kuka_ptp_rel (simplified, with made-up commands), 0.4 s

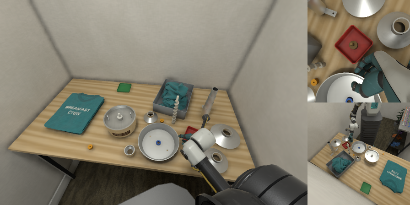R joints -23 22 126 8 -80 147, 342 -324 95, 71 33 -62, -30 -65 -69, 22, tips 15 28 124, 21 65 125, 4 65 125, -12 66 122, -28 68 109. Torso joints 447. Base. Head -23 46. Camera 63 -36 751, 64 -27 -72, -39 -92 0

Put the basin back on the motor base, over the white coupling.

PTP_REL {A1 0.14, A2 -3.45, A3 -3.50, A4 -1.97, A5 2.68, A6 1.60}
GRIP(22.1)
